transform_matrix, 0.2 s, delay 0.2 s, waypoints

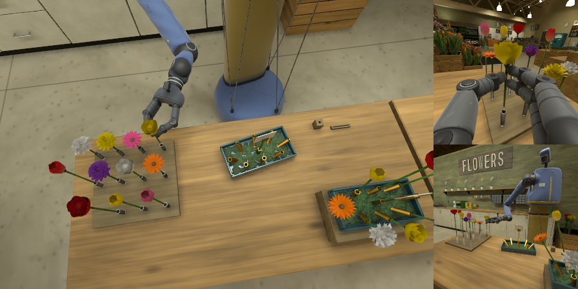R 488 -657 968, 81 -59 -5, -59 -81 1, 0, tips 0 -10 176, 15 12 177, -15 11 178. Base. Camera 869 -557 1711, -33 11 -94, 33 95 -1
matrix: 0.043 -0.590 0.806 0.488 -0.024 -0.807 -0.590 -0.657 0.999 0.006 -0.049 0.968; gripper: 0.000; thumb: 0.000 -0.010 0.176; index: 0.015 0.012 0.177; middle: -0.015 0.011 0.178
base: 0.000 0.000 0.000

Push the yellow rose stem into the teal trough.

matrix: 0.038 -0.590 0.806 0.486 -0.023 -0.807 -0.590 -0.613 0.999 0.003 -0.044 0.968; thumb: 0.000 0.001 0.171; index: 0.015 0.004 0.174; middle: -0.015 0.001 0.174
